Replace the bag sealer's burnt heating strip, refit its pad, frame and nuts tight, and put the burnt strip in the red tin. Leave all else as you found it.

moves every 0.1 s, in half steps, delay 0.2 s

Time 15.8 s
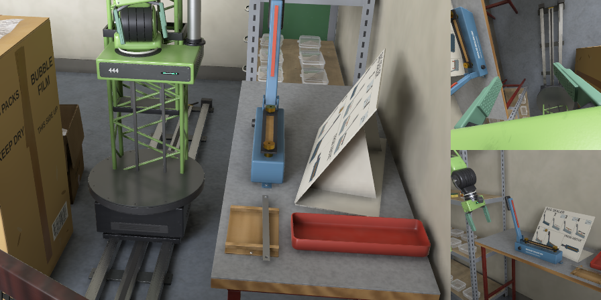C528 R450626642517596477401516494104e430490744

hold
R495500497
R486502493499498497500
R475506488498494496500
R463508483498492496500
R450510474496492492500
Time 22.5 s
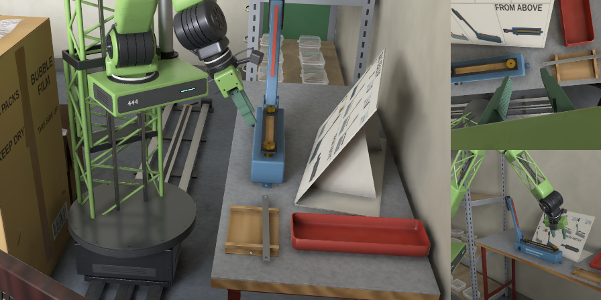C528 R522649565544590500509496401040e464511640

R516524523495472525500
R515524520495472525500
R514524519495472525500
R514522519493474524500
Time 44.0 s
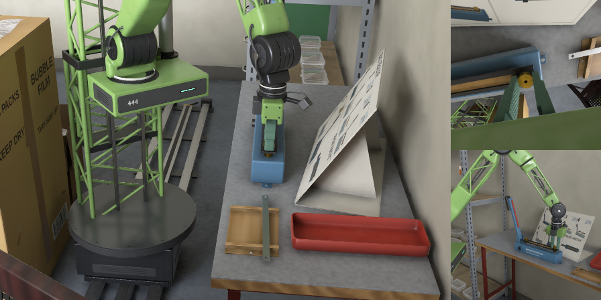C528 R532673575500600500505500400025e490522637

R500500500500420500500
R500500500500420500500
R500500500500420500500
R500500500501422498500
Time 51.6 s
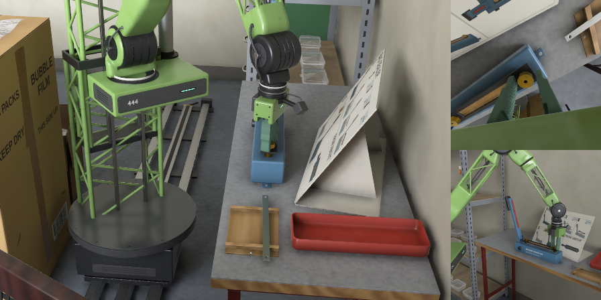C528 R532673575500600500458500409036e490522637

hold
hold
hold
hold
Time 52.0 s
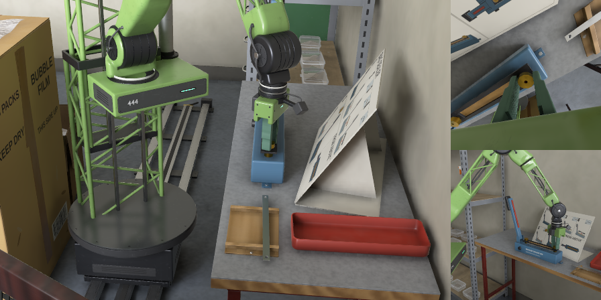C528 R532673575500600500458500409026e490522637

hold
hold
hold
R500500500500466500500
R500500500500432500500
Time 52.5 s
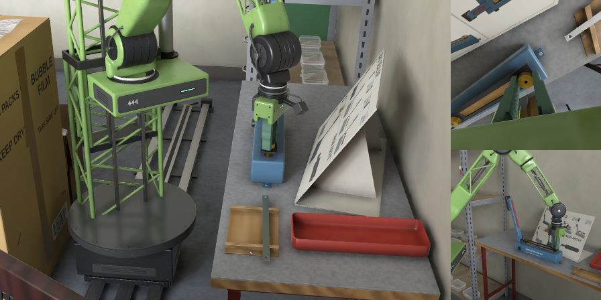C528 R532673575500600500458500409025e490522637

R500500500500420500500
R500500500500420500500
R500500500500420500500
R500500500500420500500
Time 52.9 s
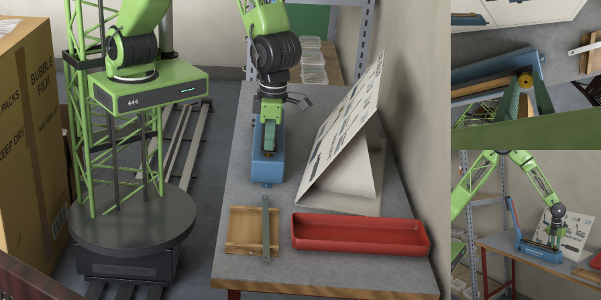C528 R532673575500600500497500400025e490522637

R500500500501420498500
R500500500501420498500
R500500500500420500500
R500500500500422500500
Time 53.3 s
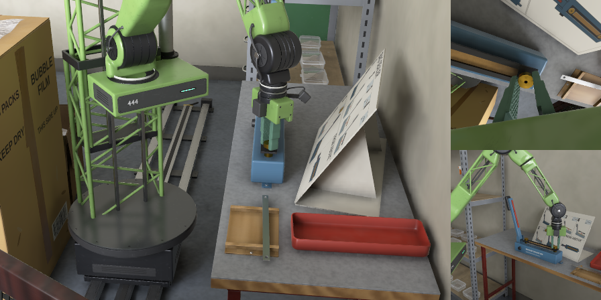C528 R532673575500600500555500416025e490521637

R500500500500422500500
R500500500500420500500
R500500500500420500500
R500500500500420500500
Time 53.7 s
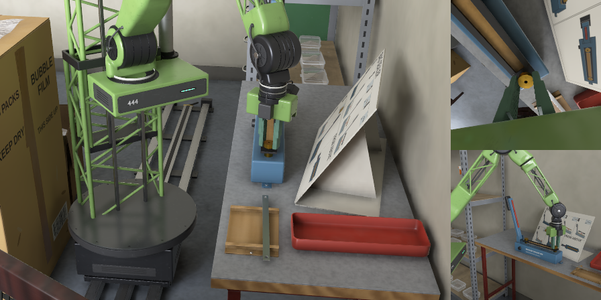C528 R532673575500600500593500462025e490521637

R500500500500420500500
R500500500500420500500
R500500500500420500500
R500500500500420500500
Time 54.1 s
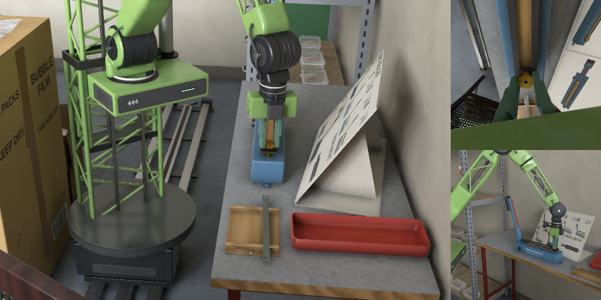C528 R532673575500600500598500522025e490521637

R500500500500420500500
R500500500500420500500
R500500500500420500500
R500500500500420500500
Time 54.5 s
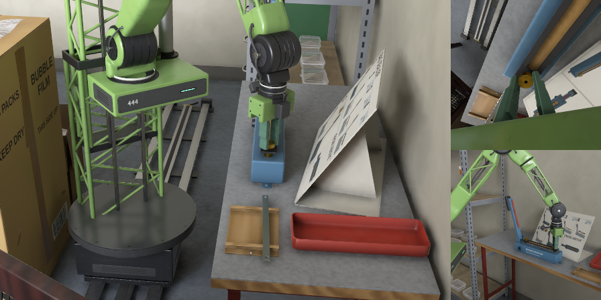C528 R532673575500600500562500579025e490521637

R500500500502420501500
R500500500502420501500
R500500500501420498500
R500500500501420498500
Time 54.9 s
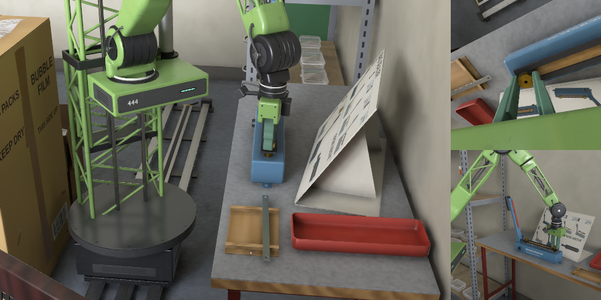C528 R532673575500600500513500599025e490521637

R500500500500422500500
R500500500500422500500
R500500500500420500500
R500500500500420500500
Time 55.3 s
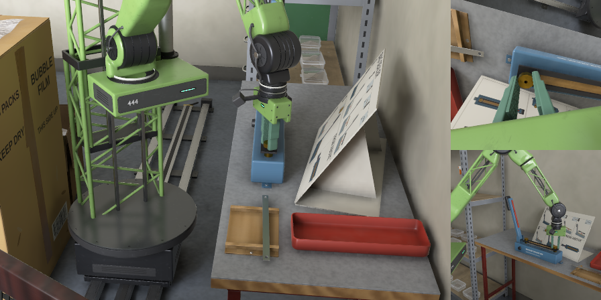C528 R532673575500600500455500589025e490521637

R500500500500420500500
R500500500500420500500
R500500500500420500500
R500500500502420501500
